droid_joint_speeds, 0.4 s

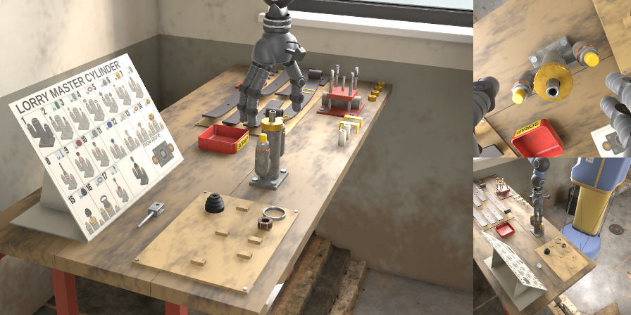R joints 116 33 -118 111 -71 16 127, 722 -166 179, 0 -1 -100, 80 60 -1, 119, tips 0 -72 181, 15 70 182, -15 69 183. Torso joints 684. Base. Camera 775 1106 629, 2 -91 -41, -100 -3 2

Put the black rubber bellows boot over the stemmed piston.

[0.00, 0.00, 0.00, 0.00, 0.00, 0.00, 0.00, 0.00, 0.000, -0.016, -0.005, 0.000, 0.015, -0.005, 0.000, 0.015, -0.005, 0.000, 0.000, 0.000, 0.000]
